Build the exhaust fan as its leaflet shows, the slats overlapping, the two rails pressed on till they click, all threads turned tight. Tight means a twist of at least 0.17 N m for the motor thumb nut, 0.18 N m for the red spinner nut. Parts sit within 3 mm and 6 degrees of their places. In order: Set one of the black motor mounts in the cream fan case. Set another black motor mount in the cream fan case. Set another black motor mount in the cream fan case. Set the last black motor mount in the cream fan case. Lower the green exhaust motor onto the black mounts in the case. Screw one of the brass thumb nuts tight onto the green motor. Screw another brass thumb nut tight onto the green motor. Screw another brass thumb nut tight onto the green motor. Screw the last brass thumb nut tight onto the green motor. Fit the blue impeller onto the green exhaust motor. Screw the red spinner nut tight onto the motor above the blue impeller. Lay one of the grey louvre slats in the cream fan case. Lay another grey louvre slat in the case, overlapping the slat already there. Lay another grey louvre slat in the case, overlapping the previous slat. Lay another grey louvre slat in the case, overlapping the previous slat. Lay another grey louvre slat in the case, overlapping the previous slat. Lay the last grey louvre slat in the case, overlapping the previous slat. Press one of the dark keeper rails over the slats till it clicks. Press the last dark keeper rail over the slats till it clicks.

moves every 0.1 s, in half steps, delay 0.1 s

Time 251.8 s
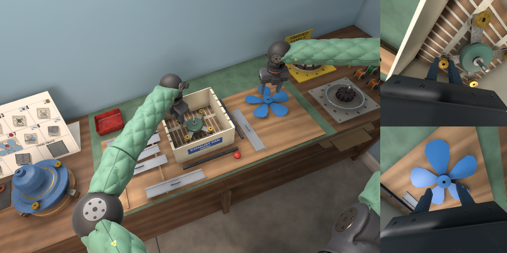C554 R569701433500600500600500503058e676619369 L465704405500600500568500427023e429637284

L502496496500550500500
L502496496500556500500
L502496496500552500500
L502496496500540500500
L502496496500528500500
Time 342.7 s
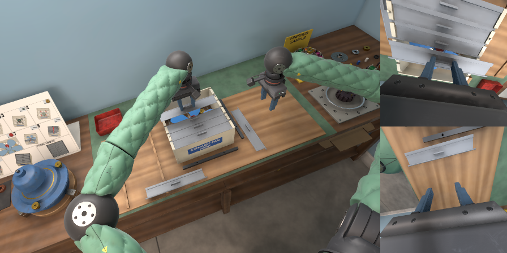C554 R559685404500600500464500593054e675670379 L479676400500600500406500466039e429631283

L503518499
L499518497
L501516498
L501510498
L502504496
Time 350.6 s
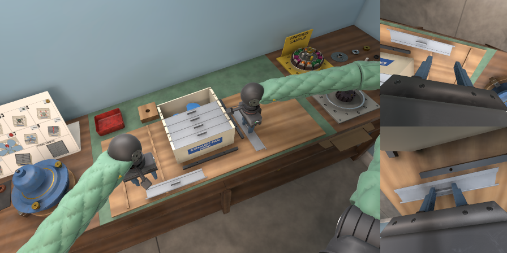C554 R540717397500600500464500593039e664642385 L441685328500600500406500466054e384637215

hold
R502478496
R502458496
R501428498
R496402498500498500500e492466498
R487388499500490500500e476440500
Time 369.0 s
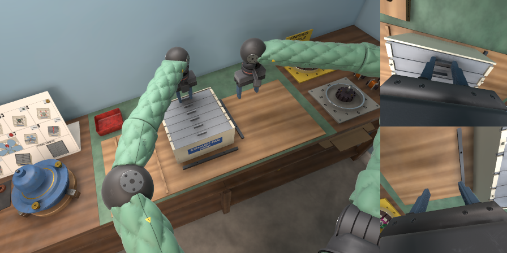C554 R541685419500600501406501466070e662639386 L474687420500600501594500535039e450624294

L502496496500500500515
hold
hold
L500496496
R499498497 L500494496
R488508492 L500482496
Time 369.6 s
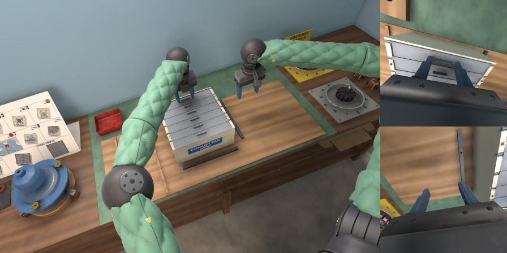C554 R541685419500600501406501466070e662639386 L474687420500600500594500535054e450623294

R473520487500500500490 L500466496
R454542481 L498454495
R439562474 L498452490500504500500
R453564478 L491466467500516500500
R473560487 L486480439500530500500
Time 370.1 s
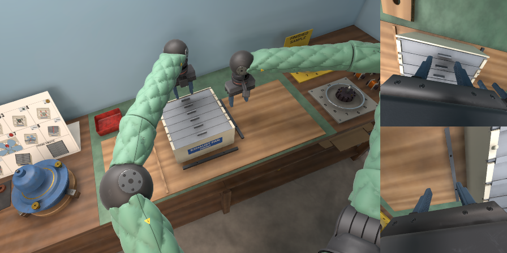C554 R530696415501600501406501466060e654631388 L474678419500600500595500532054e451620293

R490536493 L477492410502546501500
R498510495 L477500392502556501500
L473506382501560498500
R502498496 L473510382498562499536
L470514383498562499500e421510424
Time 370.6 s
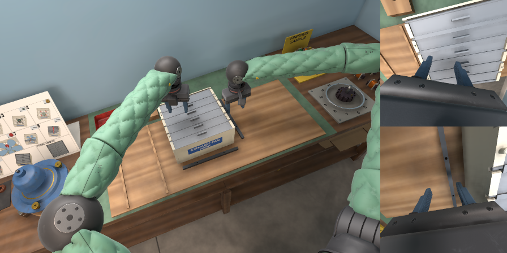C554 R528703415500600501406501466060e651630390 L467678393500600502599500486054e428613275

L474514385498562499500e426512422
L474514385500562500500e428520423
Re489502506 L475514383500562500500e431526420
L471516381498562499500e435528417
L472516384498560499500e441530418
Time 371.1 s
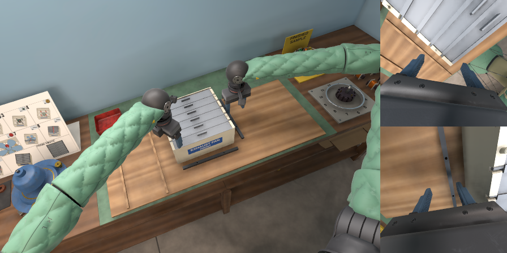C554 R528704415500600501406500466060e651631390 L459682363500600502575501434090e407614250

L474512389498558499500e446530420
L476512399498554499500e455530426
L482510419498542499500
L490506445500528500500
L495502472500514500500
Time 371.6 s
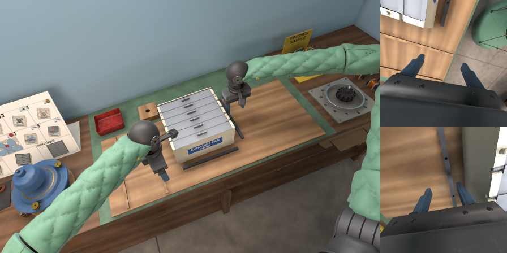C554 R528704414500600501406500466060e651632390 L453686337501600501537501407090e393620227

hold
hold
hold
L500496496
hold
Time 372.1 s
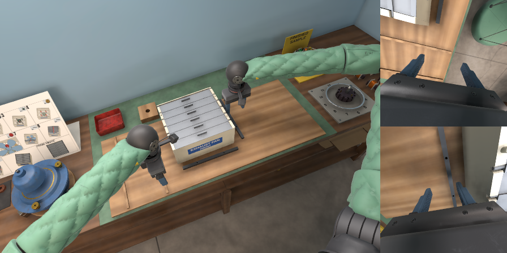C554 R528704415500600501406500466060e651632390 L453686336501600501534501406090e391621224

hold
R499496497 L499496497
hold
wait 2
R502508496
R501524498
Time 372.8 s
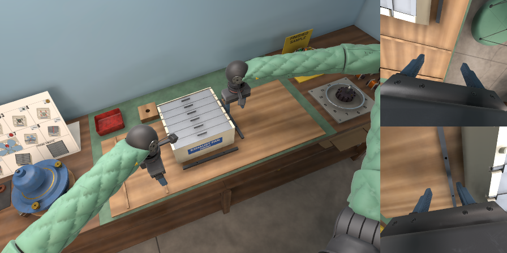C554 R528704415500600501406500466060e651631390 L452686335501600501534501406090e391620224

R501542498
R500548500
R501542498
R502528496
R502512496
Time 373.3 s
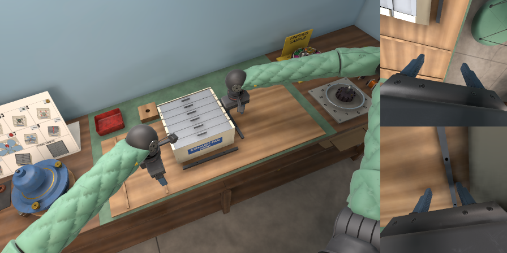C554 R528715415500600500406501466060e649633391 L452686335501600501534500406090e391620224

R501502498
hold
R501496498500500500460
R501496498500500500460
R501496498500500500460
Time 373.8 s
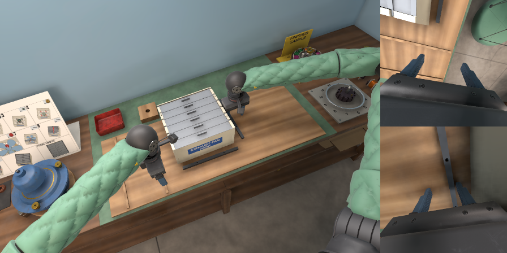C554 R528717415500600501406500466060e649633391 L452686335501600501534501406090e391620224

R501496498500500500460
R502496496500500500468
hold
hold
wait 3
R501480498
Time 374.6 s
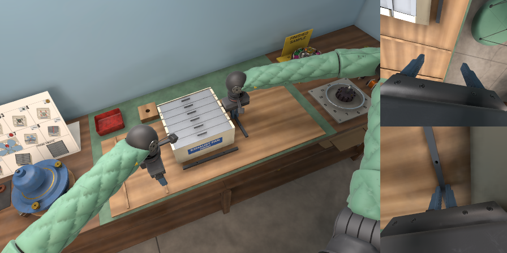C554 R528717415500600500406500466011e649633391 L452686335501600501534501406090e391620224

R499456497e495496502
R497424497
R496400494
R489382491 L500498496
R480382486
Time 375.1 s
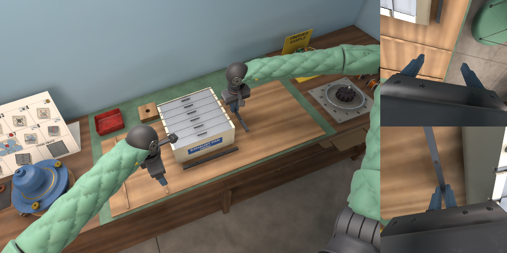C554 R527702415500600500406500466011e651631390 L453686335501600501534500406090e391620224

R463394481e457442502
R450406475e446438504
R456440475e447450504
R467468480
R483494490
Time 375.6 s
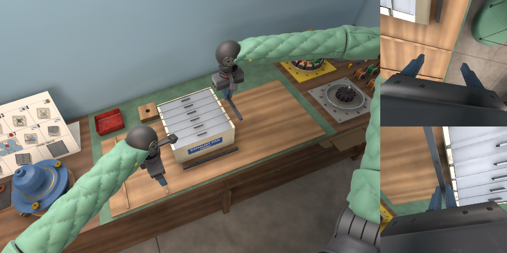C554 R518678410501600500406501466011e642617389 L452686335501600501534500406090e391620224

R494512495
R501520498
R501518498
R501512498
R500506496
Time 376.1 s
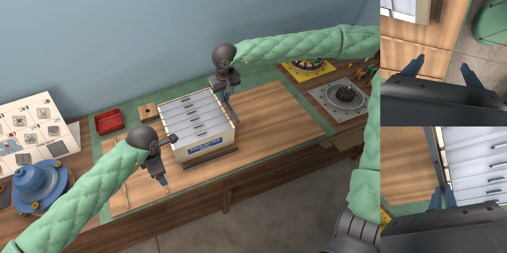C554 R515681409500600500406500466011e640616390 L453686335501600501534501406090e391620224

hold
R501498498
hold
hold
hold
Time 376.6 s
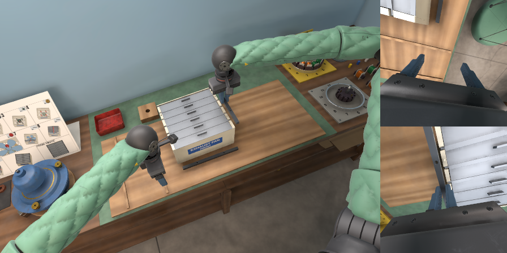C554 R515682409500600500406500466011e640616390 L452686335501600501534501406090e391620224

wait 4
R498496495
R494498495
R490498493
R490498493
R489498495
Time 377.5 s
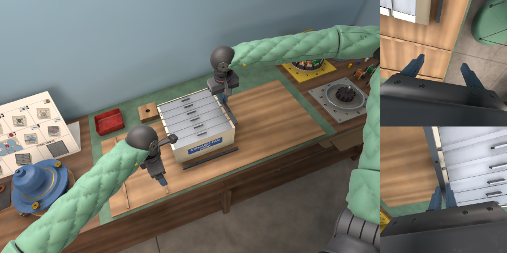C554 R514682408500600500406501466011e639615390 L452686335501600501534501406090e391620224

R489498495
R492498494
R495502496
R499506497
R501508498
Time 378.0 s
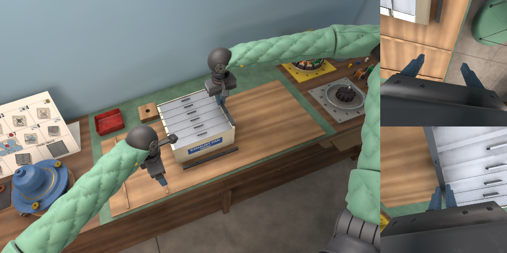C554 R512683408500600500406500466011e636614391 L452686335501600501534501406090e391620224

R502508496
R502506496
R501506498
R501508498
R502510496
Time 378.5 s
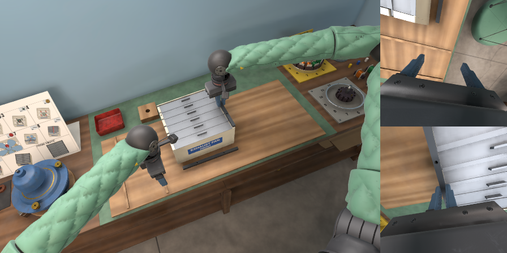C554 R512686408500600501406500466011e636614391 L452686335501600501534501406090e391620224

R502508496500500500500
R502510496
R502516496
R502520496
R502522496
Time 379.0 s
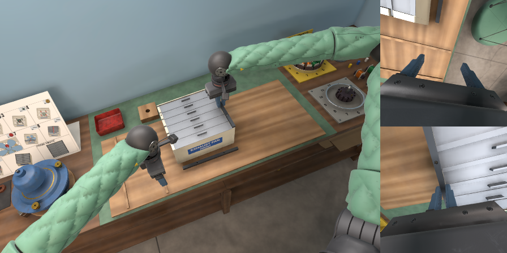C554 R512687408500600501406500466011e636615391 L452686335501600501534501406090e391620224

R502526496
R502532496e487516509
R501498498500500500500e488498503
hold
hold
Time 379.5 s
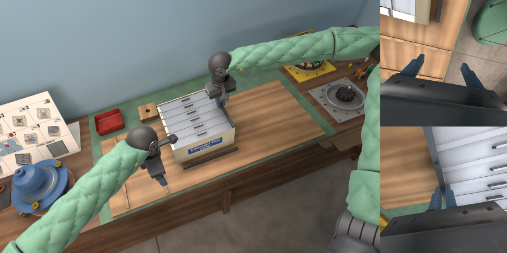C554 R512687408500600501406500466011e636615391 L452686335501600501534500406090e391621224

hold
hold
hold
R503496495
R503494495
hold
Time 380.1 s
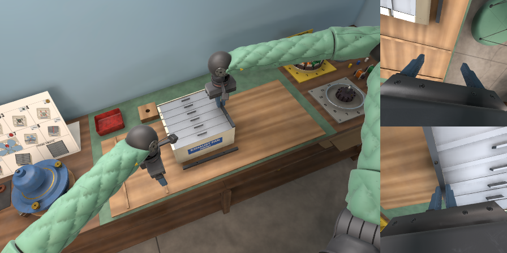C554 R512687408500600501406500466011e636615391 L452686335501600501534501406090e391620224

hold
hold
R502496496
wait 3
R502496496500500500510
hold
hold
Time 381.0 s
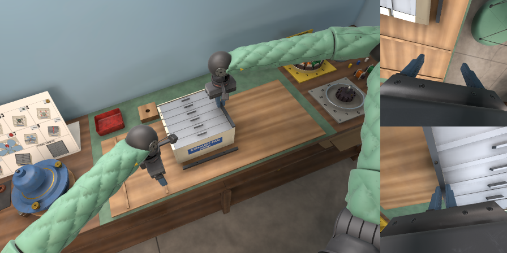C554 R512687408500600501406500466011e636614391 L452686335501600501534501406090e391620224

hold
R500490496 L506498501
R500474496 L522496506
R502460496 L544494514
R502454496 L572490524
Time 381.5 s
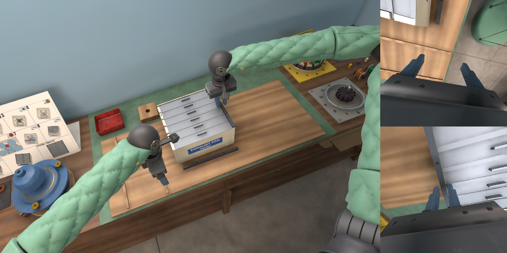C554 R512685408500600501406500466021e637614390 L454686336501600501534500406090e392620225

R512454497 L594488535499502502500
R538462500 L606486538e550484591
R566470500 L616486540e558482595
R591476498 L615484542e560490594
R606478498 L606492538500502500500e559496587
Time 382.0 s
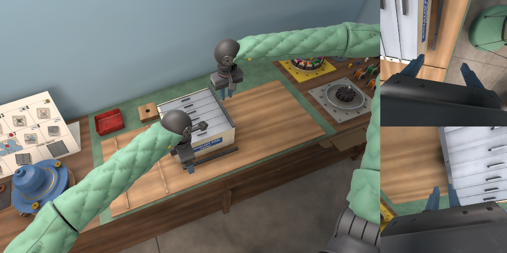C554 R519675408500600501406500466021e645616388 L479684345500600500533500406090e403615245

R611482498 L585512530
R609484497499500497540 L561538521
R600486498499500497540 L531572510
R586488500499500497540 L508586502
R563492498501500498540 L502576496
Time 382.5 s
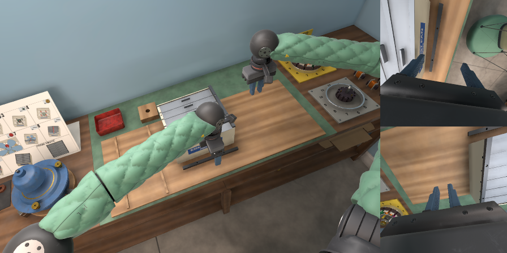C554 R548671408499600501406500466022e668643382 L500691353500600500532500405090e414617261

R539494496501500498536 L502550496
R520494496 L501522498
L499504497
L499498497
hold
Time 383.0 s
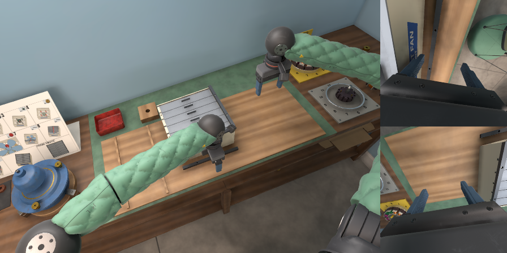C554 R558670408500600501406500466080e673656380 L500704353500600500532500405090e413624264

hold
hold
hold
R499498497 L499498497
hold
hold
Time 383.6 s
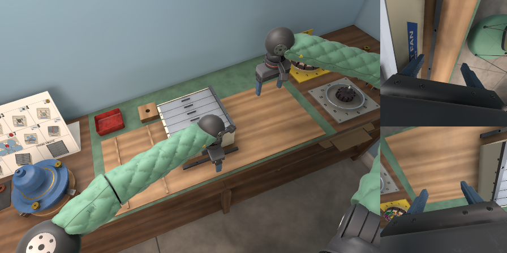C554 R558670408500600501406501466080e673656380 L500704353500600500532500405090e413624264

R501496498
hold
L501498498
L501508498
L501522498e507512514
L501538498
L501548498
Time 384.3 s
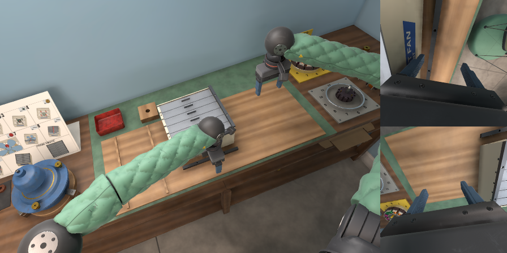C554 R558670409500600501406501466080e673656380 L500708354500600500532500405090e413625265

L499544497
L499530497
L501516498
hold
L501500498
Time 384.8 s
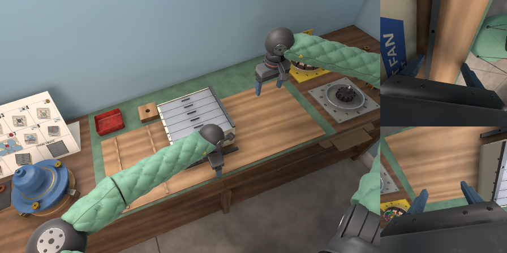C554 R558670409500600501406501466080e673656380 L500717354500600500532500405090e413630267

L501498498502500501460
L501498498500500500460
L500496496500500500460
L500498496500500500460
L501498498500500500460
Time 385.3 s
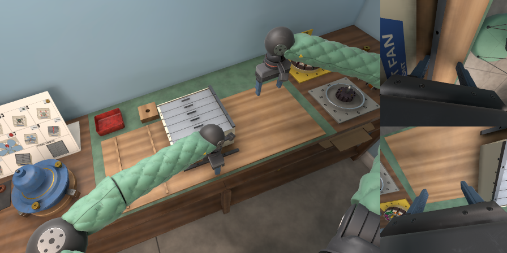C554 R558670409500600501406501466080e673656380 L500717354500600500532500405054e413630267

L501496498500500500460
L501496498500500500467
hold
hold
hold
L500480496
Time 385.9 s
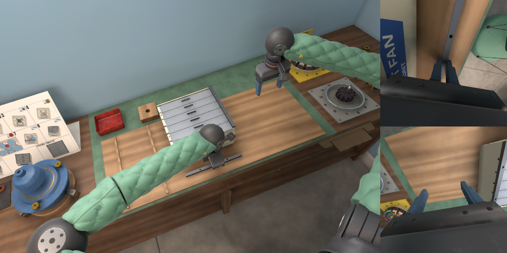C554 R558670409500600501406501466080e673656380 L500717354500600500532500405011e413630267

L500460496
L499430497
L498408499502502501500
L489390504500508500500e508454488
L481390509500516500500
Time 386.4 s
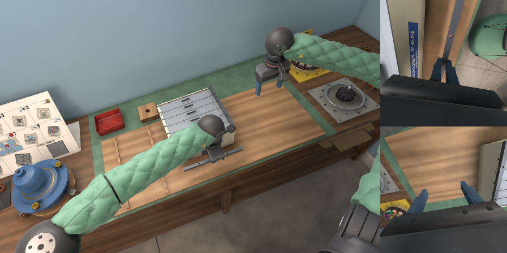C554 R558670409500600501406501466080e673656380 L500701354500600501531501405011e413624264

L465392519500530500500
L449404529499546502500
L431424541500560500500
L416444549500572500500
L406468556502582501500e495534511
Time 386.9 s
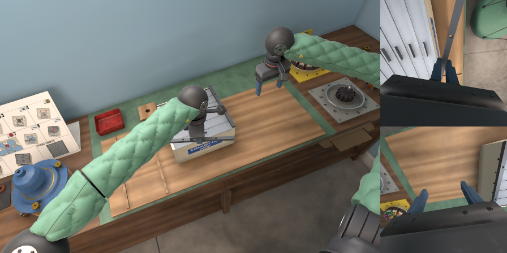C554 R558670409500600501406501466080e673656380 L486677362501600500491500400011e412617259

L403484559501586503500
L403496557501586503500
L406500556502584501500
L412504552502578501500
L419506546501572503500
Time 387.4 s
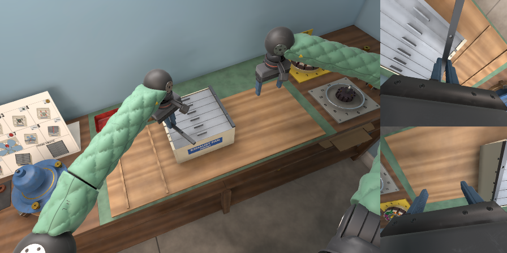C554 R558670409500600501406501466080e673656380 L460674378501600500423501436011e410627261

L441508532501554503500
L467510520502532501500
L487514509502516501500
L497518501
L501520498e506514511
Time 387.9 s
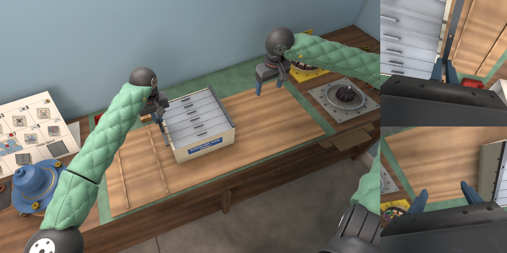C554 R558670409500600501406501466080e673656380 L449678386500600500406500466011e410633264

L499516497e506512511
L500510496e506512511
L502506496e508510512
hold
hold
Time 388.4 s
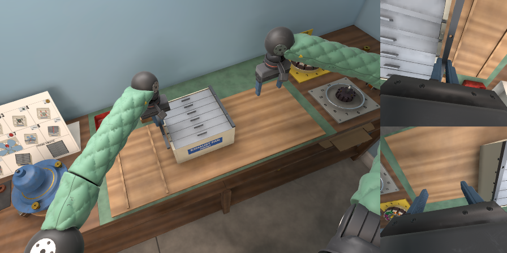C554 R558670409500600501406501466080e673656380 L449682385500600500406500466011e410634264

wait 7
L501498498
L507498499
L511498501
L513498501
L511498501
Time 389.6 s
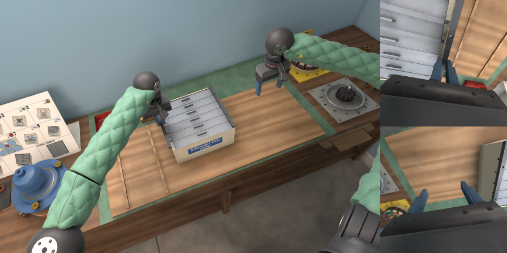C554 R558670409500600501406501466080e673656380 L451682386500600500406500466011e410634265

L509498500
L509498500
L507502499
L503506499
L501506498
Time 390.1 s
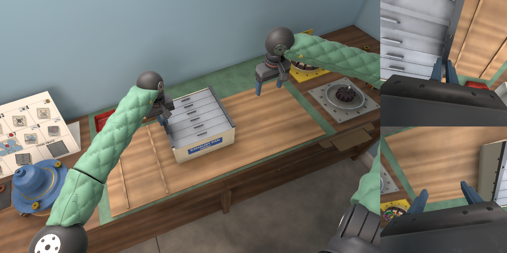C554 R558670409500600501406501466080e673656380 L453683387500600500406500466011e411634266

L502506496
L502508496
L499508497
L499508497
L502508496
